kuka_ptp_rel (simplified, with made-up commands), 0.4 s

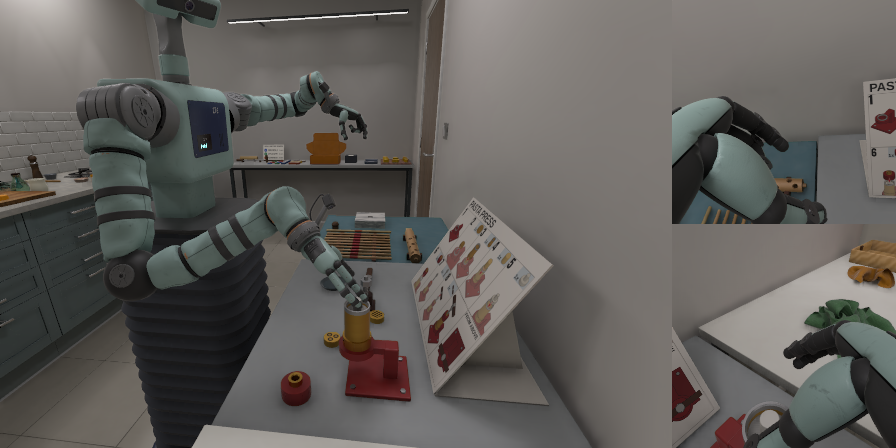R joints 7 25 -14 118 15 -102 140, 473 -303 207, 63 18 -75, 26 -96 0, 81, tips 13 -10 103, 18 89 104, 3 90 105. L joints 65 80 -45 135 89 -95 142, 438 201 441, 24 -43 -87, -87 -50 0, 34, tips 13 -7 105, 13 -71 105, 5 -36 62. Torso joints 369. Base. Camera 509 -828 499, -12 94 -32, 99 13 -2

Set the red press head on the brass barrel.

R: PTP_REL {A1 -3.16, A2 0.37, A3 2.50, A4 2.59, A5 5.67, A6 -5.81, A7 -5.06}
R: GRIP(72.0)
R: SET_thumb({thumb_x -0.1, thumb_y 5.5, thumb_z 1.7})
R: SET_index({index_x -0.1, index_y -6.3, index_z 0.6})
R: SET_middle({middle_x 0.0, middle_y -7.2, middle_z -0.1})
L: PTP_REL {A1 0.02, A2 0.01, A3 0.00, A4 0.04, A5 0.02, A6 -0.03, A7 0.05}
